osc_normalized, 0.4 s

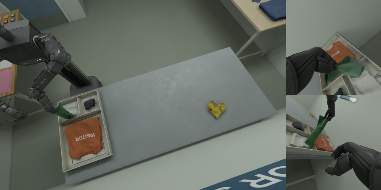R 502 -185 200, 26 28 -93, 63 68 38, 34, tips 13 16 105, 18 62 105, 3 63 105, -10 63 102, -23 65 92. L 558 104 257, -5 4 -100, -100 -5 5, 0, tips 8 -38 104, 18 -43 106, 3 -51 106, -10 -57 102, -23 -65 92. Base. Camera 998 768 1187, -36 3 -93, 27 96 -7

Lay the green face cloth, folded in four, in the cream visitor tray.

[0.000, 0.000, 0.000, 0.000, 0.000, 0.000, 0.16, 0.000, 0.000, 0.000, 0.000, 0.000, 0.000, 0.000, 0.000, 0.000, 0.000, 0.000, 0.000, 0.000, 0.000, 0.000, -0.222, -0.010, -0.148, 0.031, 0.007, -0.051, 1.00, 0.000, 0.000, 0.000, 0.000, 0.000, 0.000, 0.000, 0.000, 0.000, 0.000, 0.000, 0.000, 0.000, 0.000, 0.000, 0.000, 0.000, 0.000]
